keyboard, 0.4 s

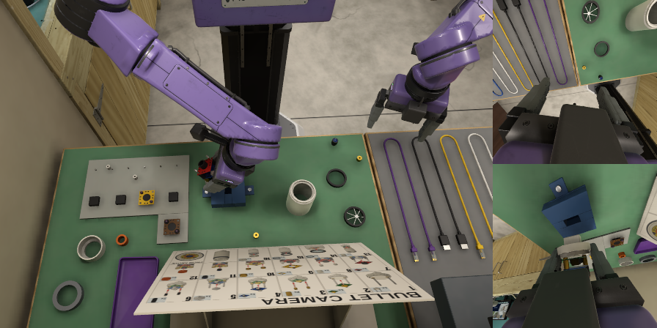R -72 712 347, -44 89 12, -17 5 -98, 57. L 313 622 413, 0 100 0, -94 1 33, 94. Base. Camera 796, 0 89 46, 100 0 0

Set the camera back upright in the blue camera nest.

R> d15 f5 s3 q2 j15 x10
